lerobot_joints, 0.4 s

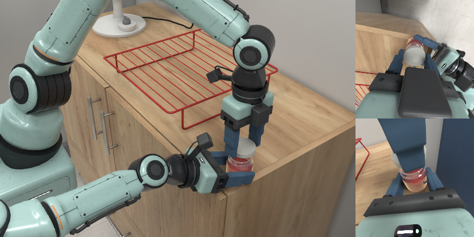R joints -18 97 66 74 36 -20 48, 269 475 27, 17 94 -31, 98 -18 0, 58. L joints 16 9 -22 94 -8 59 -36, 271 475 95, 0 0 -100, 0 -100 0, 56. Torso joints 260. Camera 733 -5 638, -67 45 -59, 57 82 -1
{"right_j1.pos": -18.2, "right_j2.pos": 97.4, "right_j3.pos": 66.3, "right_j4.pos": 74.4, "right_j5.pos": 35.8, "right_j6.pos": -20.1, "right_j7.pos": 48.3, "right_grip.pos": 61, "left_j1.pos": 15.7, "left_j2.pos": 8.6, "left_j3.pos": -21.9, "left_j4.pos": 94.1, "left_j5.pos": -8.0, "left_j6.pos": 58.6, "left_j7.pos": -35.5, "left_grip.pos": 59, "t1.pos": 259.7}

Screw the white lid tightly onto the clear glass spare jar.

{"right_j1.pos": -18.1, "right_j2.pos": 97.4, "right_j3.pos": 66.3, "right_j4.pos": 74.4, "right_j5.pos": 35.8, "right_j6.pos": -20.1, "right_j7.pos": 48.3, "right_grip.pos": 51, "left_j1.pos": 16.5, "left_j2.pos": 10.1, "left_j3.pos": -22.1, "left_j4.pos": 95.9, "left_j5.pos": -7.3, "left_j6.pos": 55.2, "left_j7.pos": -36.2, "left_grip.pos": 48, "t1.pos": 259.6}
